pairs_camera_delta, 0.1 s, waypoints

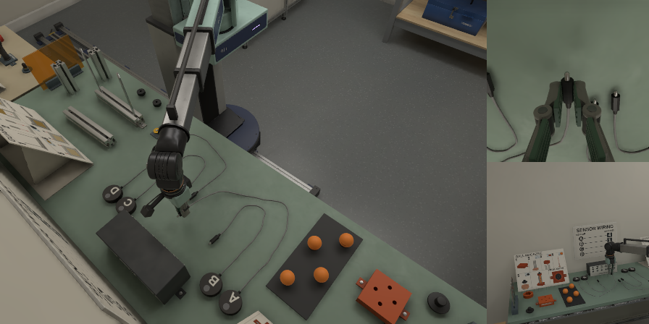R -182 143 1013, 4 59 81, -75 -52 41, 12. Camera 1734, -4 -59 -81

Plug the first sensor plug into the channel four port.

position x=-28 y=+24 z=-10 rotation rx=-0.1 ry=+1.2 rz=+2.2 grip=-12
